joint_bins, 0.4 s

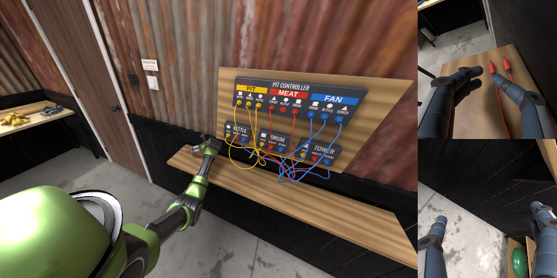R joints 6 -40 132 18 -63 27, 382 -244 738, 85 -24 -47, 23 -63 74, 126, tips 0 -75 146, 12 74 147, -12 74 147. L joints 8 38 73 -30 -66 131, 734 483 911, -1 86 -51, 93 -18 -32, 15, tips 0 17 145, 12 -15 146, -12 -16 147. Torso joints 491. Base. Head 27 34. Camera 111 41 1515, 73 38 -57, 46 -89 0

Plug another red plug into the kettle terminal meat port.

128 128 128 128 128 128 255 128 128 128 128 128 128 128 128 128 136 133 110 131 142 129 19 128 127 128 128 128 128 128 130 128 128 128 128 128 128 128
